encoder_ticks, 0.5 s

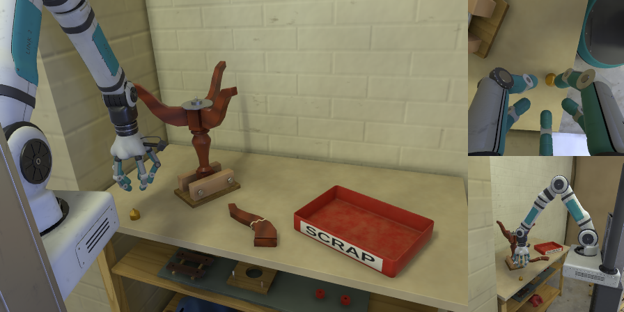R joints -3 28 121 0 31 -115, 505 23 118, 0 0 -100, -46 89 0, 47, tips 0 -32 146, 30 -10 147, 18 26 147, -18 26 146, -30 -10 146. Torso joints 673. Base. Camera -384 -452 626, 89 19 -42, 17 -98 -8
2017,2363,3422,2054,2404,738,47,0,-32,146,30,-10,147,18,26,147,-18,26,146,-30,-10,146,673,0,0,2048

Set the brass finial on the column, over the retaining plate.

1972,2433,3418,2050,2340,807,48,0,-32,146,31,-10,147,19,26,147,-19,26,146,-29,-10,146,673,0,0,2048
